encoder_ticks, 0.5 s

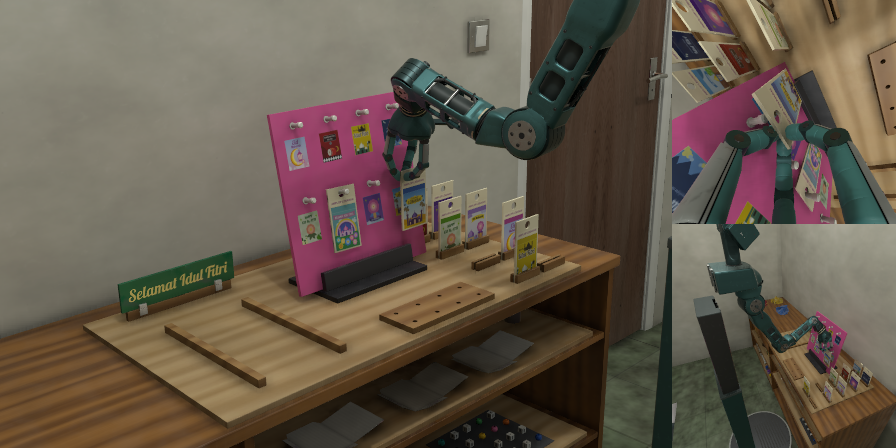R joints -7 20 94 -41 -85 -113, 569 -26 226, 24 -4 -97, -43 89 -15, 2, tips 0 -9 153, 9 5 148, -8 5 153. Torso joints 838. Base. Camera -566 1298 676, 68 -67 -30, -71 -70 -4
1973,2277,3119,1582,1084,761,2,0,-9,153,9,5,148,-8,5,153,838,0,0,2048

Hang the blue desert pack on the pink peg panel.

1981,2285,3104,1593,1094,756,0,0,-3,151,-6,-3,137,-2,1,150,838,0,0,2048
